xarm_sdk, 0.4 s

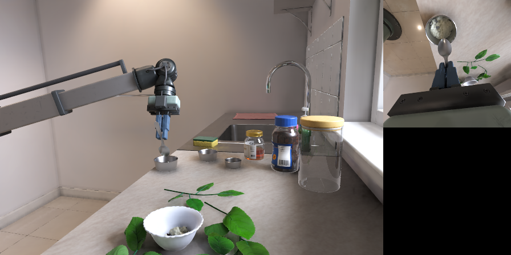R 885 248 121, 5 -44 -90, 99 12 0, 8. Camera 1212 -513 288, -29 94 -17, 96 28 -4
arm.set_servo_cartesian([884.6, 247.6, 121.5, -179.8, 26.1, 97.1])
arm.set_gripper_position(74)

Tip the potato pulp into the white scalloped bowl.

arm.set_servo_cartesian([887.2, 252.5, 89.2, -179.7, 35.4, 97.2])
arm.set_gripper_position(0)
